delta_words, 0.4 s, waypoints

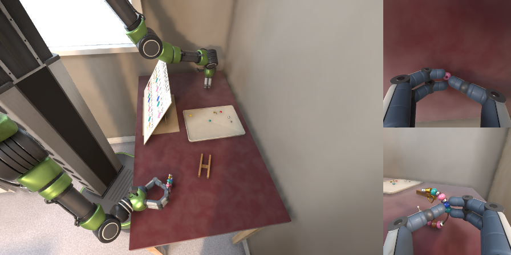R -70 674 250, 96 -4 29, 27 -19 -94, 5, tips 0 -11 128, 12 11 130, -12 10 130. L 119 714 946, 0 100 -3, 10 3 99, 2, tips 0 10 128, 12 -11 131, -12 -6 130. Base. Camera 732, 2 77 64, 100 -2 0

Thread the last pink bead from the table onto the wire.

R right 0 tipaway 0 close 5t500503499i500495496m500497499 L up 10 tipaway 0 close 2t500498499i500503499m500500500 B500500500
